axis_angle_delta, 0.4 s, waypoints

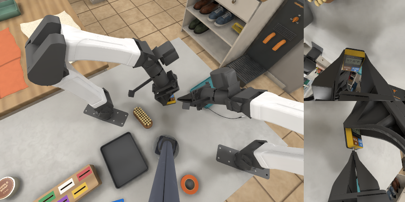R 201 2 79, 21 66 -72, 58 51 64, 4. L 181 69 58, -10 -58 -81, 89 31 -33, 39. Camera -101 21 624, 42 15 -90, 34 -94 0

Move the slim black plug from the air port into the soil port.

right position: -0.3 0.4 -0.1; rotation: 0.48 0.69 0.55 0.2; gripper: 0.0
left position: 0.0 -0.1 0.0; rotation: -0.92 -0.09 -0.38 0.2; gripper: 2.9
